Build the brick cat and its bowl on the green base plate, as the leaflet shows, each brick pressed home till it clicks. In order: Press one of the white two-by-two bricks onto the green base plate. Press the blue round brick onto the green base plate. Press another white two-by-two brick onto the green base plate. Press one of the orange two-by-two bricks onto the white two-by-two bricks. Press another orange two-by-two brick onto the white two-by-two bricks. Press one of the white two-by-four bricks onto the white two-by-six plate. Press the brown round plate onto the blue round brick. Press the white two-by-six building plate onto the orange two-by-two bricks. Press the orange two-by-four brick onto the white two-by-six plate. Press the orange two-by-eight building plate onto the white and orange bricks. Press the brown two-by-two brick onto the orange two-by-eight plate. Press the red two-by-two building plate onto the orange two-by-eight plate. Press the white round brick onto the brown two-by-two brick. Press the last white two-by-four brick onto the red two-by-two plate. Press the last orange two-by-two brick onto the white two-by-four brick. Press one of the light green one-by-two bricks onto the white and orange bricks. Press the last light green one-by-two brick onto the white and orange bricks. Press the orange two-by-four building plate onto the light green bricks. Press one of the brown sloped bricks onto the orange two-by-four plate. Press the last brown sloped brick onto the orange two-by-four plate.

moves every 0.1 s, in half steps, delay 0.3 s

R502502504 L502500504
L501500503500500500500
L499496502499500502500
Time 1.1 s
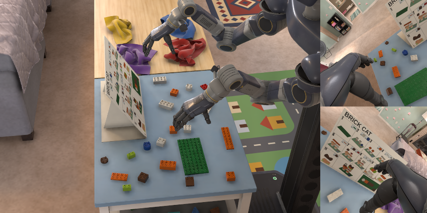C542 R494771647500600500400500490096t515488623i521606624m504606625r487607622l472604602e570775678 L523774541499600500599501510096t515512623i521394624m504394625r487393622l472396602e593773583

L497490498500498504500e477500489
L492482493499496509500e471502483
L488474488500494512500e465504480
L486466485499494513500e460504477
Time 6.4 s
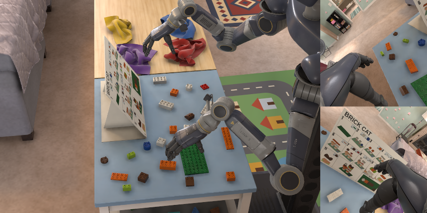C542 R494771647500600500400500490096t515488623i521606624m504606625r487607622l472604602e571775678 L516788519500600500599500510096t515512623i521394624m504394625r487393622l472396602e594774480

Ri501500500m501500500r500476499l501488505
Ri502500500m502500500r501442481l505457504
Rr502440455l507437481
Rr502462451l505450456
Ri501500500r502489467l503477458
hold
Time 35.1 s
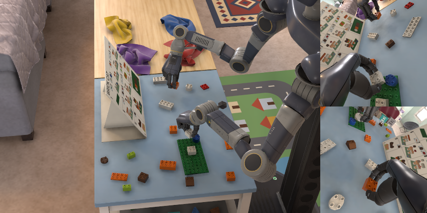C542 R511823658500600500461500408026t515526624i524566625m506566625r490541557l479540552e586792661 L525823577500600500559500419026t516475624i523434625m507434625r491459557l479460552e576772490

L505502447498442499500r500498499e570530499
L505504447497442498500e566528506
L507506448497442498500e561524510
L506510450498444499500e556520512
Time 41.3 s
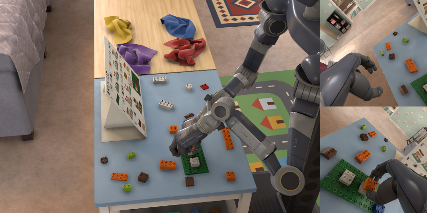C542 R525825563500600500401500486026t515526624i524566625m506566625r490543556l478541551e587797638 L517789519500600500599500510043t515482624i524424625m506424625r490460566l478461560e594774479

hold
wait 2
R503510506
R504516509
R505516507
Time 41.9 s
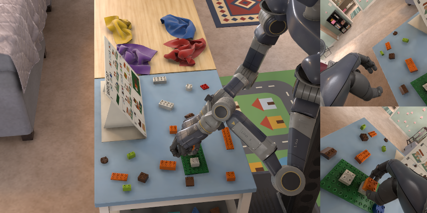C542 R525825563500600500401500486026t515526624i524566625m506566625r490543556l478541551e587797638 L517789519500600500599500510043t515482624i524424625m506424625r490460566l478461560e595774479

R504512505
R502508504
L500500504
hold
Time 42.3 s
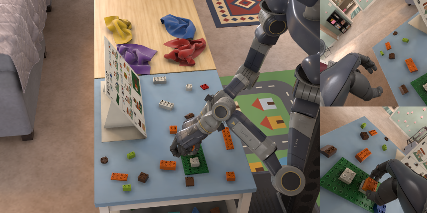C542 R526827564500600500401500486026t515526624i524566625m506566625r490543556l478541551e588797638 L517789519500600500599500510043t515482624i524424625m506424625r490460566l478461560e595774479

hold
R501506505
hold
R501510505
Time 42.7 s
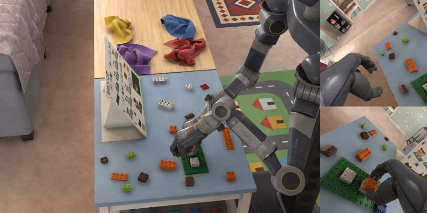C542 R525827564500600500401500485026t515526624i524566625m506566625r490543556l478541551e588797638 L517789519500600500599500510043t515482624i524424625m506424625r490460566l478461560e595774479

R501516505
R501520505
R501520505t502528490m500488495
R501518505
R501518505501502498500
hold
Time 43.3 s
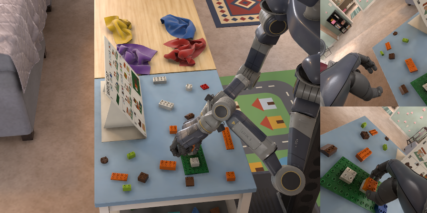C542 R525828563499600500401499485026t515525624i524566625m506566625r490543556l478541551e589797638 L517789519500600500599500510043t515482624i524424625m506424625r490460566l478461560e595774479

hold
R504512505t501522494i498490497m499492498
R504508505t500508498i499497499m500497499
R501506505t500499500i500501500m500501500
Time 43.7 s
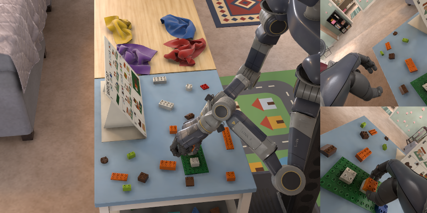C542 R525829563499600500401499486026t515525624i524565625m507565624r490543556l478541551e589797638 L517789519500600500599500510043t515482624i524424625m506424625r490460566l478461560e595774479

R501504505t500498500i501502500m500502500
R503500506t500497500i501503500m500503500
R503496506t500496500i500504500m500504500 L503500506
R501482510500496500500t500494500i500507500m500507500r500498504l500499504 L500500523498502499500
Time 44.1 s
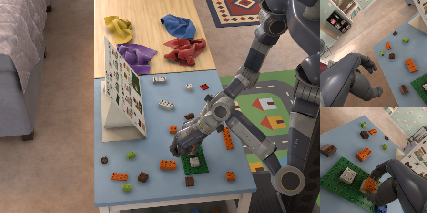C542 R525828563500600500401500486029t515523624i524567625m507567625r490543556l478541551e589797638 L517789519500600500599500510043t515482624i524424625m506424625r490460566l478461560e595774479

R498468520500492500500t500497500r500499504l500499503 L495504544
R484468551500482500500i500504500r500498507l501498506 L492518569500502500500
R476478581498472499500r500500504l501499503 L490534592500502500500e480514526
R472492595498466499500r500500504 L490542601e477514531
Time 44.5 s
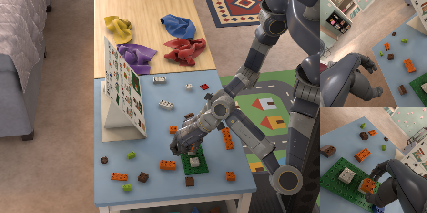C542 R525825564500600501401500484040t515518624i524573625m507573625r490542558l478541553e589797638 L517789522500600500600500510043t515482624i524424625m506424625r490460566l478461560e593774479

R471500597499464502500i500501500r500500502l500500502 L491544599500504500500e478516534
R471504597501462503500r500500502 L490544596e480516535
R470504596502462501500 L490542596500502500500e478512538
R470504596500462500500r500499501l500500502 L489542598500504500500e477510540
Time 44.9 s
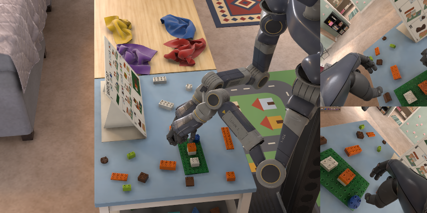C542 R519821584500600499408500461042t515518624i524575625m507575625r490541564l479539557e602799640 L514797544500600500600500507043t515482624i524424625m506424625r490460566l478461560e581776489

R471506597500462500500r500499501 L489544598e479508541
R471504597500464500500 L489544598500502500500e479506543
R470504596500464500500r500500501l501500500 L490544596499502502500e479504543
R470506596502464501500 L490544596501504503500e481502544
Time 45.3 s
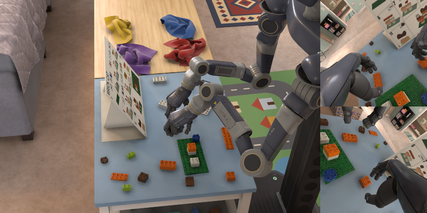C542 R512821602500600499421499439043t515518624i524576625m507575625r490541565l478539559e602799641 L512806562501600500600499505043t515482624i524424625m506424625r490460566l478461560e574777499

R471506594502464501500 L489544593502504501500e484500546
R473512586500466500500 L491548583e489500542
R477518575500472500500 L492552569500502500500
R486524548500482500500 L495546544
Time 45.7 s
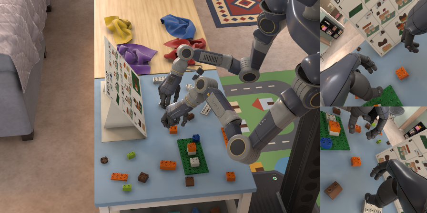C542 R505822623499600500441499420043t515518624i524576625m507575625r490540566l479539559e592797649 L509815583500600499600500503043t515482624i524424625m506424625r490460566l478461560e565776513

R495526520 L499536518
R499516506502498501500 L501520505
hold
hold
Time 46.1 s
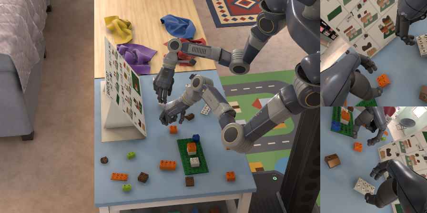C542 R501826636500600499456499410043t515518624i524576625m507575625r490540566l479539559e583792658 L508826596501600499600499502043t515482624i524424625m506424625r490460566l478461560e563776526

hold
hold
hold
L500520500
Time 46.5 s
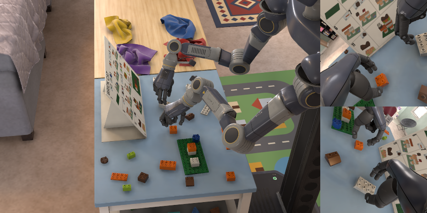C542 R501827636500600500457500410043t515518624i524576625m507575625r490540566l479539559e583792658 L508827596501600499600500502043t515482624i524424625m506424625r490460566l478461560e563776526

L498536499502500501500
L499538502
L499530502
L501520503
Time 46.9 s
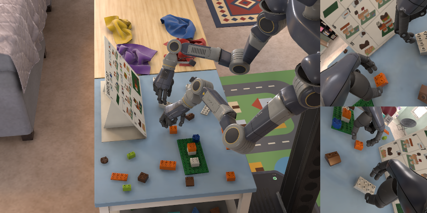C542 R501827636500600500456500410043t515518624i524576625m507575625r490540566l479539559e583792658 L508830595501600500600499502043t515482624i524424625m506424625r490460566l478461560e563777526

L501508503
hold
hold
hold
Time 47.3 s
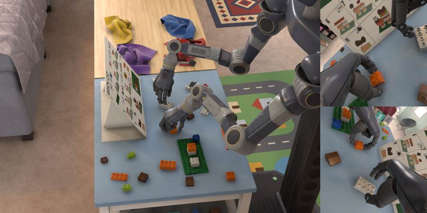C542 R501827636500600500456500410043t515518624i524576625m507575625r490540566l479539559e583792658 L508835595500600500600500502043t515482624i524424625m506424625r490460566l478461560e565779526

Lt500496500i500504500m500504500
Lt500495500i500505500m500505500
Lt500495500i500505500m500505500
Lt500496500i500505500m500505500
Lt500496500i500505500m500505500
Lt500496500i500505500m500505500
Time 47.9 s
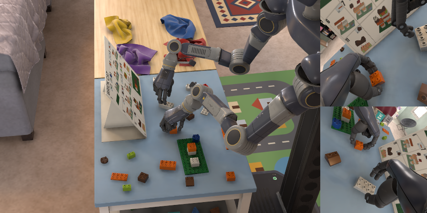C542 R501827636500600500456500410043t515518624i524576625m507575625r490540566l479539559e583792658 L508835595500600500600500502036t515479624i524428625m506428625r490460566l478461560e565779526

Lt500501500i500501500m500505500
Lt500494499i500503499m500503499
Lt501482495i499507498m499507497r500500498l501499498
Lt502471491i498512496m499510495r500500497
L502500501t503471490i498513496m499512495l501500497
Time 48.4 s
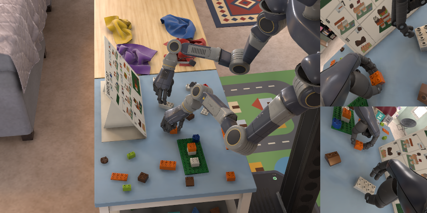C542 R501827636500600500456500410043t515518624i524576625m507575625r490540566l479539559e583792658 L508835595500600500600500502030t515478625i524433626m507433626r490460566l478461560e565779526

L504484493500498500500i498514496m500513495r500500497l501500497
L509468480r500500497e509502457
L518452462499498502500l500500498e516506440
L525444445499496502500i499515496r500500497l500500498e530512429
